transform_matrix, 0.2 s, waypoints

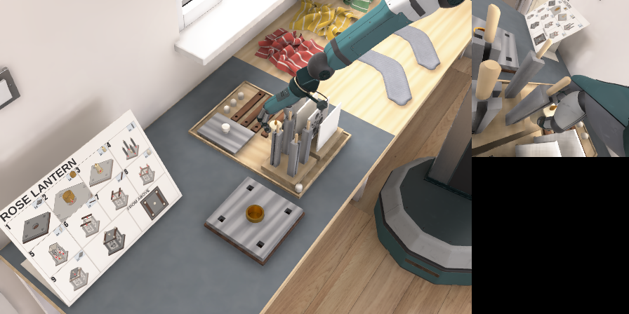R 538 -564 96, 1 -1 -100, 63 -78 1, 31, tips 15 24 124, 24 69 125, 6 70 125. Base. Camera 1458 -106 1197, -53 -35 -77, -54 84 -1
matrix: 0.776 0.631 0.006 0.538 0.631 -0.776 -0.008 -0.564 0.000 0.010 -1.000 0.096; gripper: 0.031; thumb: 0.015 0.024 0.124; index: 0.024 0.069 0.125; middle: 0.006 0.070 0.125
base: 0.000 0.000 0.000

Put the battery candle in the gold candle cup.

matrix: 0.783 0.623 -0.003 0.538 0.623 -0.783 -0.002 -0.564 -0.003 -0.001 -1.000 0.146; gripper: 0.016; thumb: 0.016 0.037 0.121; index: 0.023 0.062 0.123; middle: 0.006 0.062 0.123
base: 0.000 0.000 0.001
